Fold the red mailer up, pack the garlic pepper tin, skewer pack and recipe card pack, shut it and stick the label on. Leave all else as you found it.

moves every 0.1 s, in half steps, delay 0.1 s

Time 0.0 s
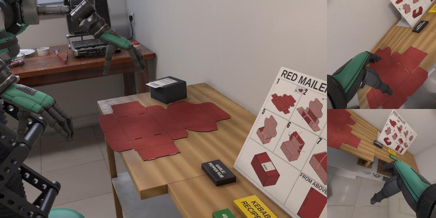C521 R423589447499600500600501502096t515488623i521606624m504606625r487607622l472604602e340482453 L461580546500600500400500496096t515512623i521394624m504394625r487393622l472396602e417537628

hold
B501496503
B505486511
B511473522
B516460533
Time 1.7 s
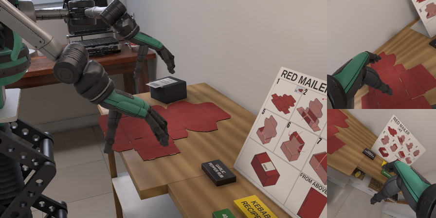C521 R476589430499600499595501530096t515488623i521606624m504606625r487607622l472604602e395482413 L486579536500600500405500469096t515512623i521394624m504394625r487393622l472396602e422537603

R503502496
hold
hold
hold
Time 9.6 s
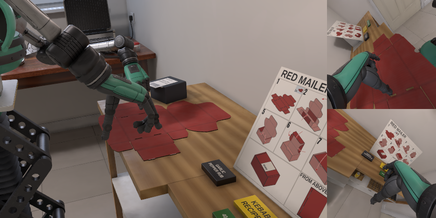C521 R477581430499600499596501530073t515488623i516605624m506546588r489542588l478545592e398471416 L466616569505600502465500594072t515512623i515395624m506457574r490460566l479461560e380573619

Rm500499489l500494469
Rm500499496r501500496l501501489
Rr501500498l501500496
Rr500501496
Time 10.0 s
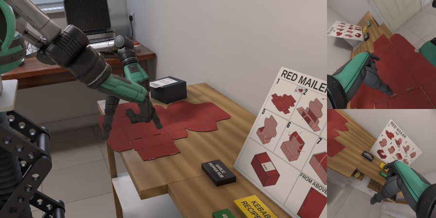C521 R477581430499600499596501530072t515488623i515605624m506544575r490540570l479538561e398471416 L466616569505600502465500594072t515512623i515395624m506457574r490460566l479461560e380573619

R505502502499498498500r500501497
R513504505500496496500r500500498
R522510509500494491500r500500499
R532514511498492487500
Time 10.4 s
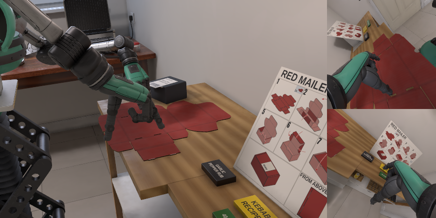C521 R479583431502600499595498532072t515488623i515605624m506543574r490540567l479538560e399473414 L466616569505600502465500594072t515512623i515395624m506457574r490460566l479461560e380573619

R540518514496490487500
R545522516495490485500
R550526521494490483500e520564459 L500500500
R551532527492490484500e520578455
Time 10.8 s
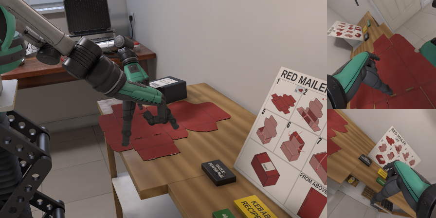C521 R489587434513599497591489539072t515488623i515605624m506543574r490540566l479538560e404483407 L466616569505600502465500594072t515512623i515395624m506457574r490460566l479461560e380573619

R550536529491490486500e524588457
R549542532490488489500e527596463
R544546541489486492500e524606466
R537552549488486499500e528614475
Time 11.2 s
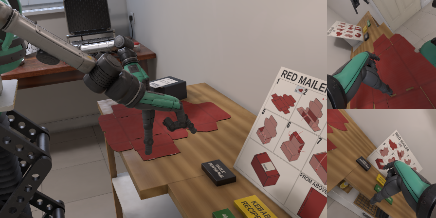C521 R499596441520598492587486547072t515488623i515605624m506543574r490540566l479538560e409502399 L466616569505600502465500594072t515512623i515395624m506457574r490460566l479461560e380573619

R529554557490482503500e529616486
R520556566492478506500e529616495
R509556575494474510500
R501550586497470512500
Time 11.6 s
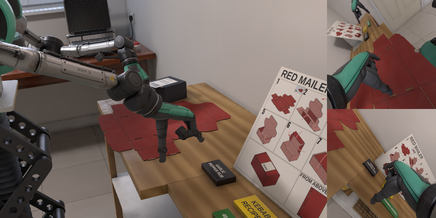C521 R503608454517598489580493560072t515488623i515605624m506543574r490540566l479538560e415526398 L466616569505600502465500594072t515512623i515395624m506457574r490460566l479461560e380573619

R491548593502464513500
R486540600505462511500e523598533
R480532601507460510500e519592540
R477522600511460508500e515582541
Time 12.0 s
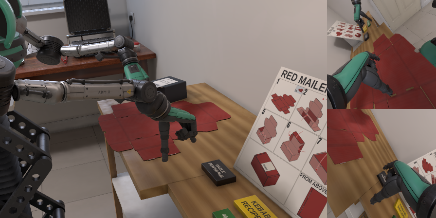C521 R500617475509599495562498579072t515488623i515605624m506543574r490540566l479538560e420547405 L466616569505600502465500594072t515512623i515395624m506457574r490460566l479461560e380573619

R474514594512460507500e514572542
R475506587513462505500e513562540
R478500575514466502500e509550538
R481498562513472500500e507538532
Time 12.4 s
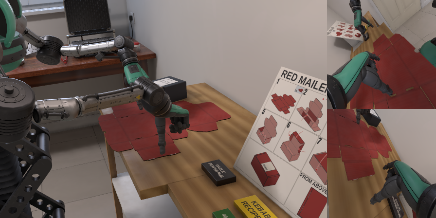C521 R495619494505600507538492592072t515488623i515605624m506543574r490540566l479538560e422560413 L466616569505600502465500594072t515512623i515395624m506457574r490460566l479461560e380573619

R485496547511480499500e505528524
R491496531509486500500e503520516
R495498513
hold
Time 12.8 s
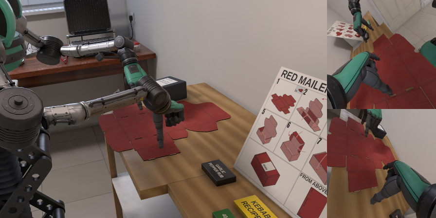C521 R492618501504599513528486595072t515488623i515605624m506543574r490540566l479538560e423565417 L466616569505600502465500594072t515512623i515395624m506457574r490460566l479461560e380573619

hold
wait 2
R500500500
R500508500t500505502i500490502 L498520501t500498501i500502501
R498526501t500510501i500484500 L496562502
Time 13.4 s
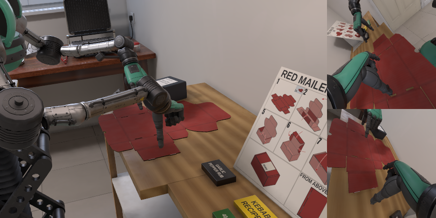C521 R492619501504599513528486595070t515489623i515603624m506543574r490540566l479538560e423565417 L466617569505600502465500594071t515512623i515395624m506457574r490460566l479461560e380573619

R497544499t500511501i500484497 L494582501
R497550499t500511500i500488491 L496566500
R499548498t500510495i501489483 L498540501501500497500
R498548496t500512489i500494490 L500526500
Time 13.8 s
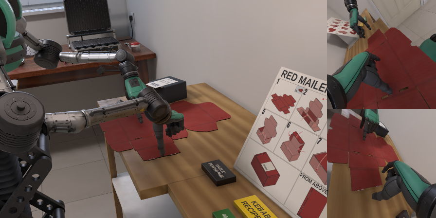C521 R492628501504599513528486595044t515503624i515582616m506543574r490540566l479538560e422568419 L465630569505600502465500594069t515510624i515397624m506457574r490460566l479461560e378576616

R497540499t500512483i500497492 L498520501
Rt501509491i500498498
R500504500t500507502i502490495m500500498r500500498l500501498 L498506501
Rt500500499i500499499m500501500r500499500l500501500
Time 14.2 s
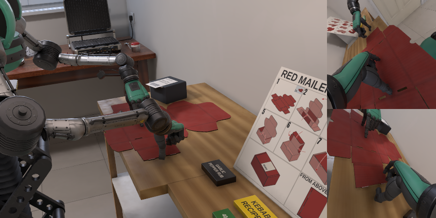C521 R491633500504599514528486595029t516516612i516576608m506543574r490540566l479539559e421570421 L465632569506600502465500594069t515511623i515397624m506457574r490460566l479461560e378577616

Rt499503496i500497499m500500499r500500499 Lt500498500
Rt500499494i499505501m500500501r500500501 Lt500498501
Rt500499496
Li501500500
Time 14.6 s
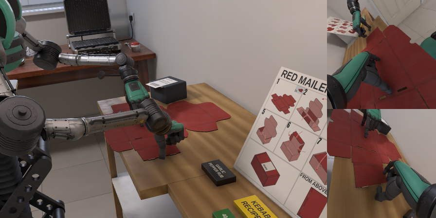C521 R491633500504599513528486595028t516517608i516577607m506544574r490540566l478539560e421570421 L465632569506600502465500594069t515511623i515397624m506457574r490460566l479461560e378577616

R503498501
hold
Lt500497501
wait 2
R501504502496500500500 L498512501
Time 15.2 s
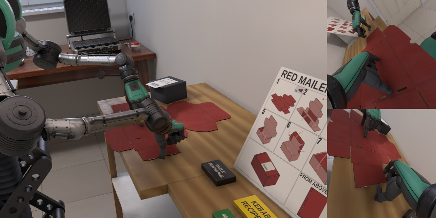C521 R492633501504599513528486595030t516516607i516578607m506544574r490540566l478539560e421570421 L465632569506600502465500594069t515511623i515397625m506457574r490460566l479461560e378577616

R501508502494500501500 L498516501
R499518503 L498516501t500496501
R498528505
R500524504
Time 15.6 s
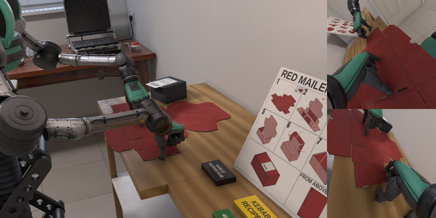C521 R491636501504599511528489595030t516516607i516578607m506544574r490540566l478539560e422571422 L465632569506600502465500594070t515512623i515397625m506457574r490460566l479461560e378577615

R502512504 Lt500494501i500498499
hold
Lt501493502
hold
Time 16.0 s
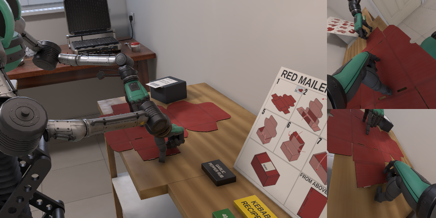C521 R491637501504599510528489595029t516516607i516578607m506544574r490540566l478539560e422571423 L465632569506600502465500594070t514512623i515397625m506457574r490460566l479461560e378577615

R498506510
R495504518 Lt502492502
R494502520t500499500
R495502513 L499516503t502491503
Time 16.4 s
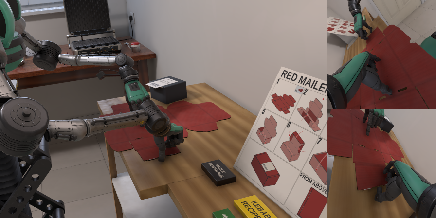C521 R490637503504599510528489595030t515516607i516578607m506544574r490540566l478539560e422572423 L465632569506600502465500594070t515512623i515398625m506457574r490460566l479461560e378577615

R499502507 Lt501491503i501497499
R499500507t502500500
R500498504
R500494504t503501500 Lt501491503
